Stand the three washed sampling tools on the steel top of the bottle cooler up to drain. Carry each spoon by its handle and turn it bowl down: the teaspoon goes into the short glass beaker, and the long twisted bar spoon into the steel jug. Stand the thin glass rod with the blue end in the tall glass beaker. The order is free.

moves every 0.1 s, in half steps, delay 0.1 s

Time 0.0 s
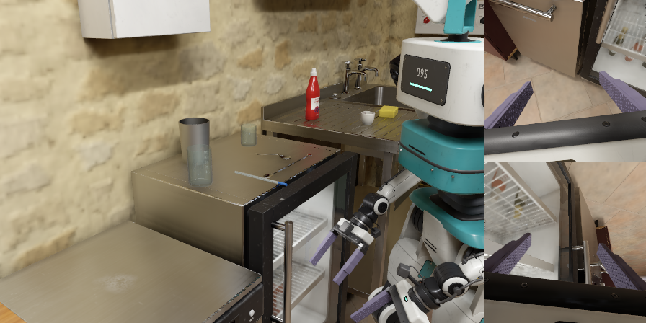C519 R562692536437571467537490408128e662606586 L570692465430571510507493599128e681606450

hold
R498496501 L500496500
R498486501e500486500 L500486500e500486500
R498478501e499476498 L500478500e498476501
R498482501e499480498 L500482500e498480501
Le500492500
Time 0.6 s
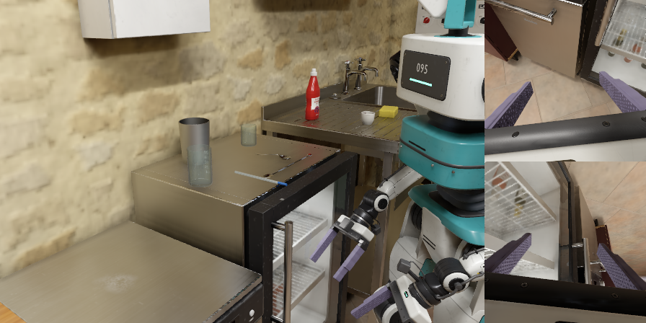C519 R561689537437571467537490408126e662603586 L570689465430571510507492599128e682603450

hold
hold
R504484486503490497460
R509466467506476492460
R515446446510462490460
R519432432513452487500
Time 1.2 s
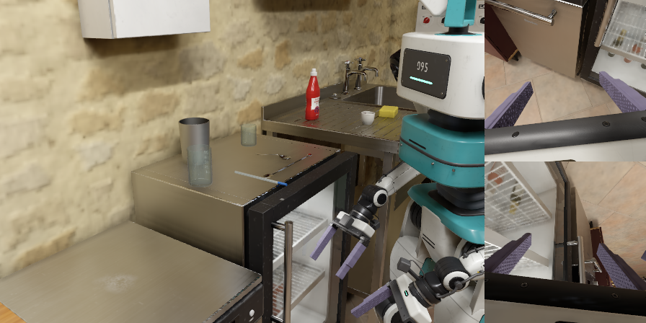C519 R562685533442573464544491411127e660602590 L570689465430571510507493599128e681602450

R519422422514446486460
R517414416515442487460
R511412416515440490460
R504410414515442493460
R495410416515442496477e370528436
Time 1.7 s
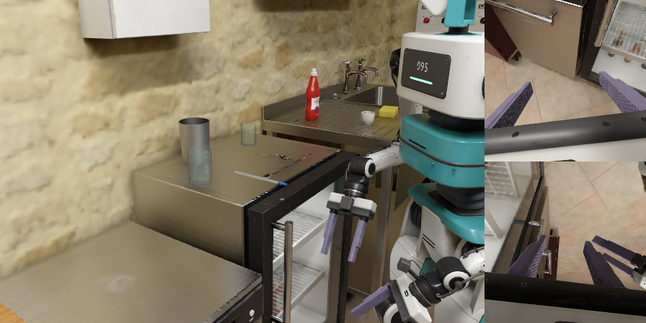C519 R566663512472584453581495442061e638609597 L570689465430571510507493599128e681602450

R487408418512442498500
R478408423510442500500
R467406429510442502500
R453406443510442502500
R440408462508440504500
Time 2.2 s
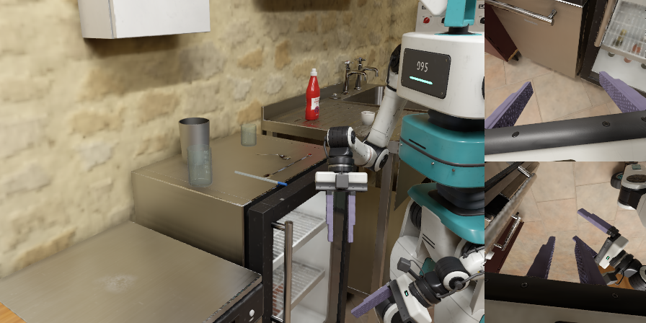C519 R561637491497590456600499493038e600610577 L570689465430571510507493599128e681602450

R427414490507442505500e362414471
R417424519509446505500e361390514
R410438551511454507500e381382544
R411452574511460507500e410386561
R416466590511468507500e439400568
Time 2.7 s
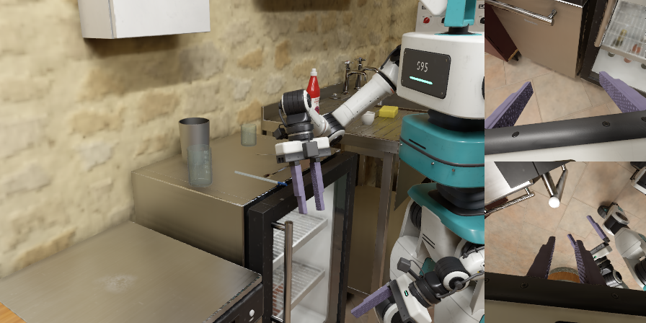C519 R540616492514594469589501545038e563585572 L570689465430571510507492599128e681602450

R422476600511474507500e461416566
R429484605510476510500e480438561
R433490610512478511500e492456553
R438494613513480510500e499468550
R441498614513482510500e504472549
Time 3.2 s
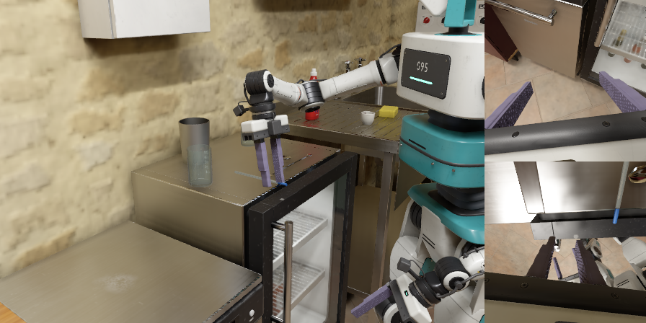C519 R519609520513598483574502567038e553564589 L570689465430571510507493599128e682602450

R443500617513484513500e509478552
R445500615513486513500
R453504606512488511500
R460504590509490511500
R471502568508492509500
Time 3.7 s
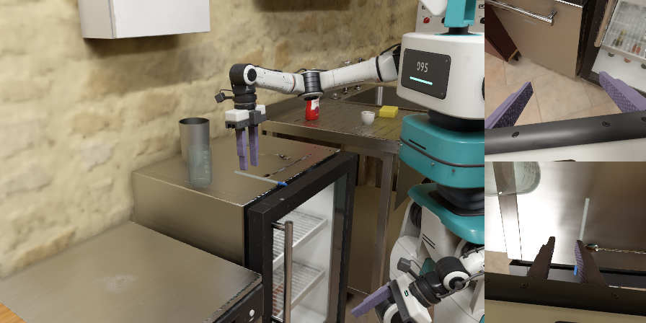C519 R504609551505600496563500577038e555558603 L570689465430571510507493599128e682603450

R479502546505494506500
R489502525
hold
hold
hold
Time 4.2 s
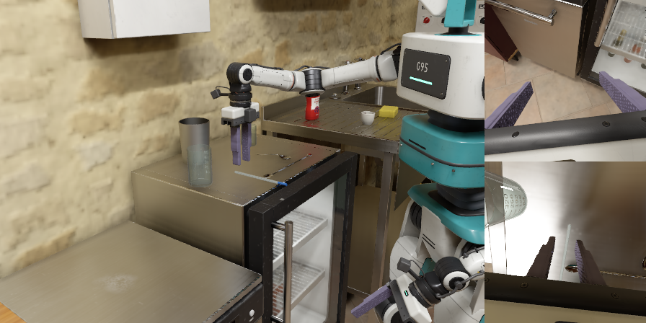C519 R499610562500600499560500580038e558557608 L570689465430571510507493599128e682603450

hold
hold
R503520500
R507540502
R507542502
R503534500
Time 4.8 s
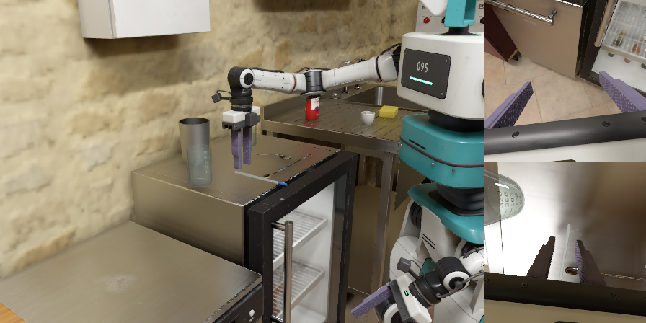C519 R500614563500600500560500580038e558559608 L570689465430571510507493599128e682603450

R501528502
R500520500
R500514500
R500508500
R500510500
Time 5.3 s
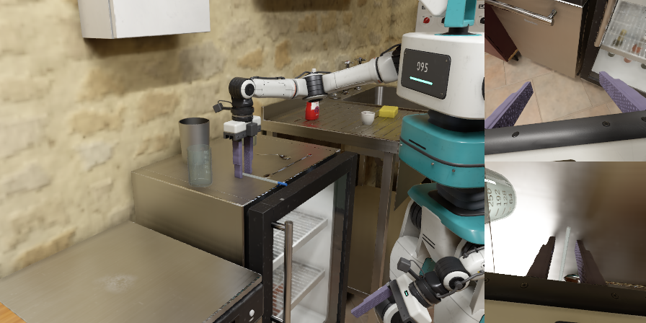C519 R501620563500600500560500580038e559561609 L570689465430571510507493599128e682602450

hold
hold
R500506500
R500502500500500500462
R500500500
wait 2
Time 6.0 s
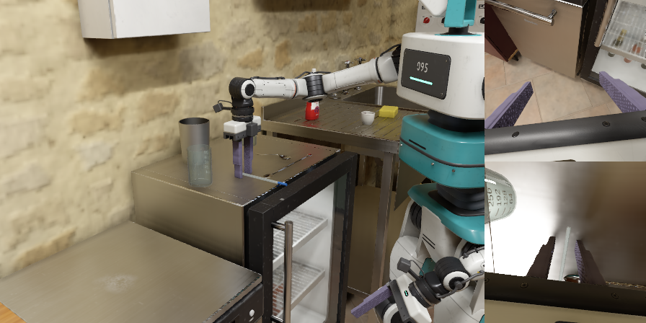C519 R501620563500600500560500580038e559561608 L570689465430571510507493599128e682603450

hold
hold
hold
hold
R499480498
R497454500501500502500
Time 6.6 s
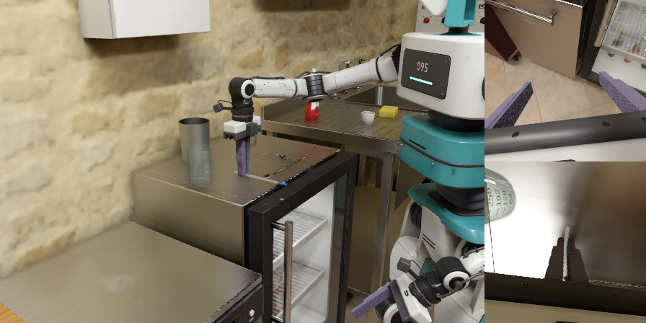C519 R501620563500600500560500580007e559561609 L570689465430571510507493599128e682603450

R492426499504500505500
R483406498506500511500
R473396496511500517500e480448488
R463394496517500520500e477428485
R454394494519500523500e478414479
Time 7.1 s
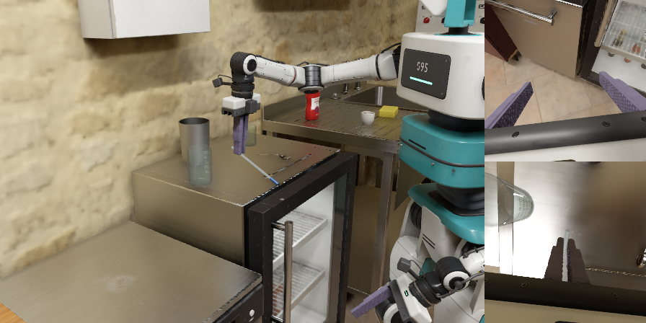C519 R497599562492600505560501580008e556552607 L570689465430571510507493599128e682602450

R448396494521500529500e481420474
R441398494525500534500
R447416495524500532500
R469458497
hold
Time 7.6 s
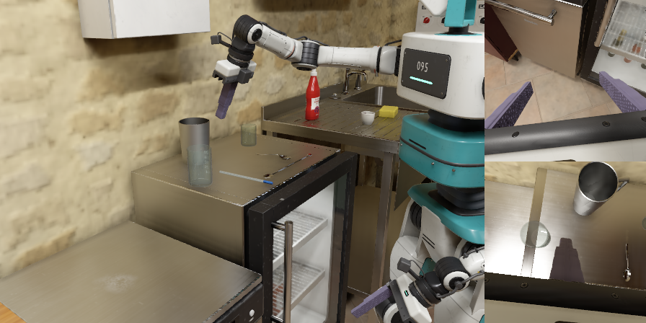C519 R483572561466591526560500580000e551533599 L570689465430571510507492599128e681602450

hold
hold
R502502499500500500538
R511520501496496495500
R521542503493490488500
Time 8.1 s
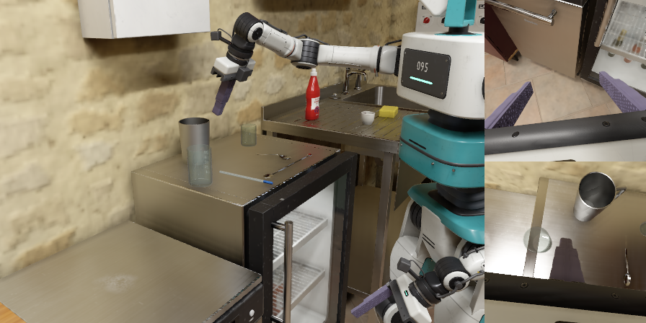C519 R482571561464590526560500580000e551533599 L570689465430571510507492599128e681602450

R530564509489484480500
R534584513485480476500
R529596523483480473500
R519598529481484471500
R504592517484498471500
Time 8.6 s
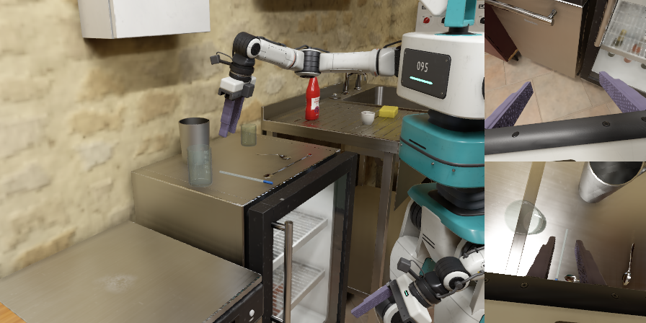C519 R489590564479597511547500588038e555542608 L570689465430571510507493599128e681602450

R494578502487510475500
R491556489490516482500
R493536485494516489500
R497516490
hold
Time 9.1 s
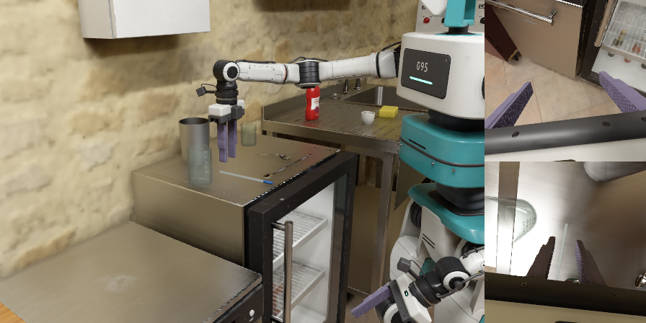C519 R489609565500600500553500585038e553549602 L570689465430571510507493599128e681602450

hold
hold
R500526500
R502548499500502500500
R502548499
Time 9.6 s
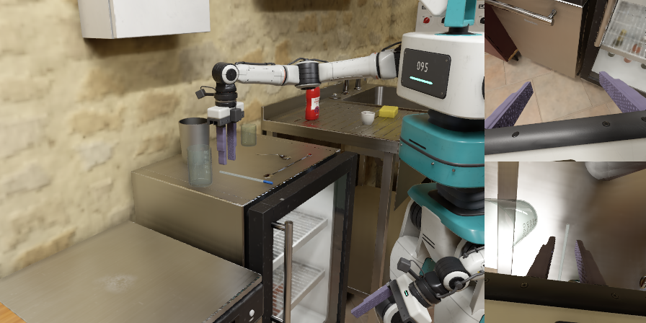C519 R488611564500600500554500584038e553550602 L570689465430571510507492599128e681602450

R500534500
R499522498
R500514500
R500506500
R498502501
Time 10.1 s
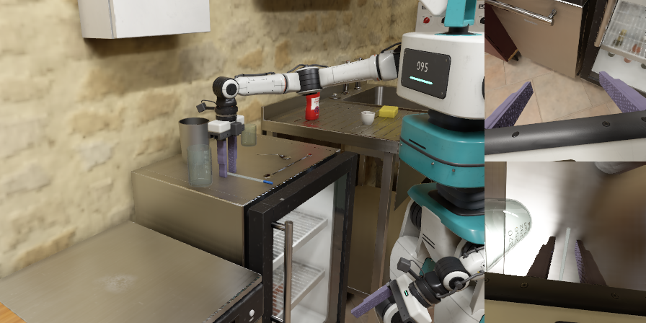C519 R489620564500600500555500584038e554554601 L570689465430571510507493599128e681602450

R500502500500500500462
hold
hold
hold
hold
hold
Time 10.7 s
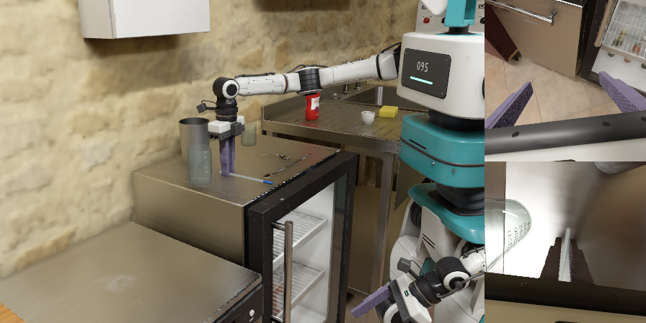C519 R489620564500600500555500584007e554554601 L570689465430571510507493599128e681602450

hold
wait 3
R497478503504498507500e500484513
R495452504510496515500
R491422505513494523500
R488402505519494529500
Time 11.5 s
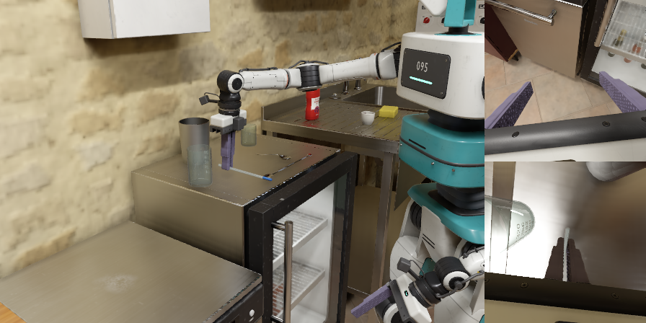C519 R488613565492600505553500585007e554552604 L570689465430571510507493599128e681602450

R487390503522498533500
R484384503524500535500
R480380501525504536500
R475380498526508541500
R468382493528510544500
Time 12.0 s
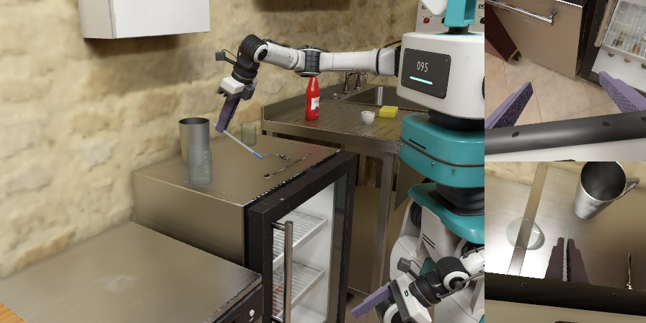C519 R483581565459588526553499585007e554541607 L570689465430571510507493599128e681602450

R461386488530512545500
R448398484530516545500e478454435
R434416482530518543500
R424446480526516535500
R423478478522510526500
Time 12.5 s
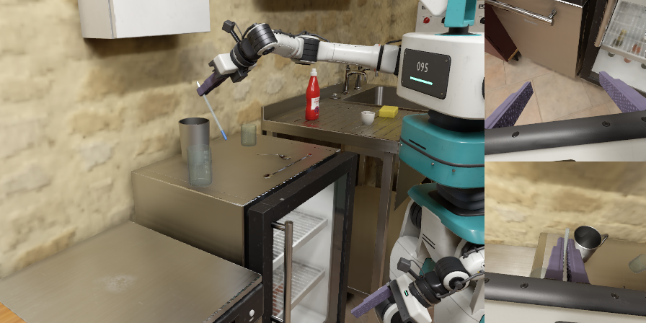C519 R469554561436554554565500576007e549529592 L570689465430571510507493599128e682603450

R436498483515506519500
R455508490508502509500
R478508495504498502500
hold
R498504501500500500500
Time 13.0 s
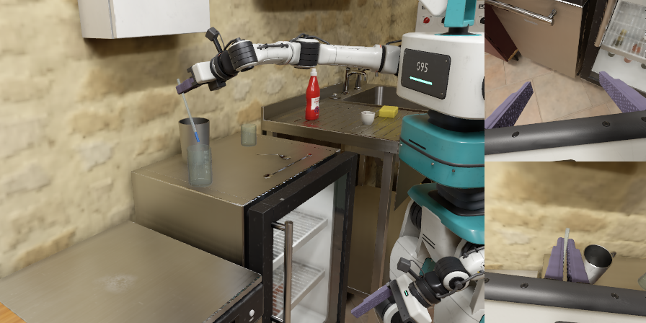C519 R456553558433540562568500574007e546530576 L570689465430571510507493599128e682602450

hold
R500502500
R502504499
R503524497
R506546495
